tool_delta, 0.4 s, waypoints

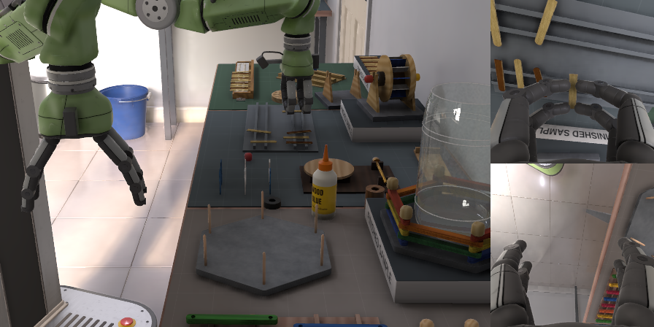R -222 374 792, 0 100 0, 99 0 11, 126, tips 18 -74 147, 18 74 147, -18 74 147, -18 -74 147. L 111 462 1400, 0 100 0, -10 0 99, 5, tips 18 11 130, 18 -10 130, -18 -10 131, -18 11 131. Base. Camera 503, 0 39 92, 100 1 0

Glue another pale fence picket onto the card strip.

R500499499500500500500 L539590484500501442495t500497498i500504497m500506497r500494497 B500500500
